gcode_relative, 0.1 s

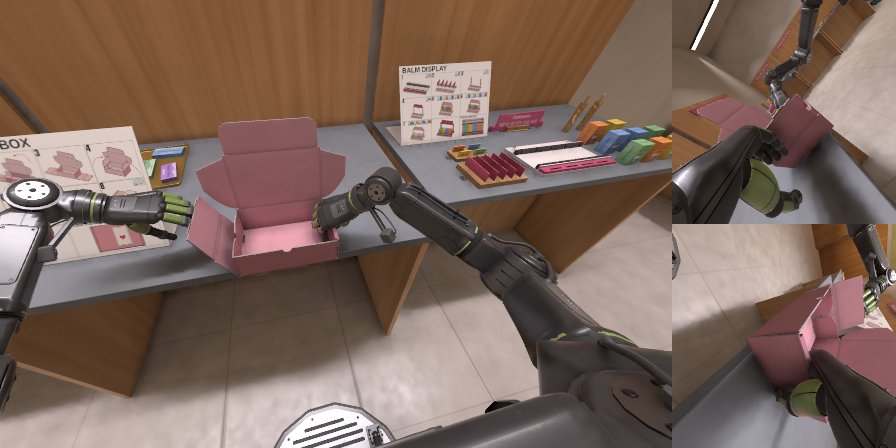R 559 -116 871, 54 -5 -84, -8 99 -11, 3, tips 20 49 122, 20 68 124, 4 66 124, -13 65 122, -28 67 109. L 554 242 945, 22 -40 -89, 11 92 -39, 52, tips 15 -14 124, 21 -80 125, 4 -80 125, -12 -81 122, -28 -83 109. Base. Camera 100 -17 1356, 68 -16 -71, -23 -97 0

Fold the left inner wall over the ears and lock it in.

T1 G91 G1 X-0.1 Y-0.3 Z0.0 A0.0 B0.0 C0.0 S0.4
T1 M100 (ring) 0.1 -1.6 -0.5
T2 G91 G1 X0.6 Y-15.2 Z6.7 A-0.4 B-1.0 C0.1 S51.7
